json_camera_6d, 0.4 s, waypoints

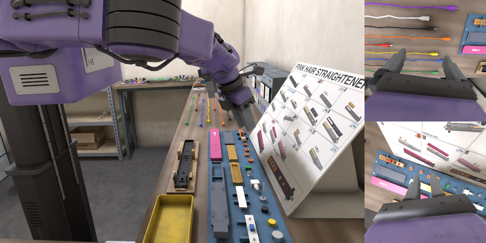R 189 7 695, 43 79 43, 40 26 -88, 28. L 139 -129 1051, 22 94 27, -25 32 -91, 94. Base. Camera 348, -7 -95 -32
{"right": {"position": [0.189, 0.007, 0.695], "rotation": [0.809, -0.549, 0.210, 0.404, 0.261, -0.877], "gripper": 0.028}, "left": {"position": [0.139, -0.129, 1.051], "rotation": [0.941, -0.137, -0.309, -0.253, 0.321, -0.913], "gripper": 0.094}, "base": [0.000, 0.000, 0.000]}

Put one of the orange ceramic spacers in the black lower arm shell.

{"right": {"position": [0.207, 0.061, 0.742], "rotation": [0.801, -0.567, 0.192, 0.396, 0.261, -0.880], "gripper": 0.028}, "left": {"position": [0.140, -0.123, 1.055], "rotation": [0.946, -0.136, -0.293, -0.237, 0.326, -0.915], "gripper": 0.094}, "base": [0.000, 0.000, 0.000]}
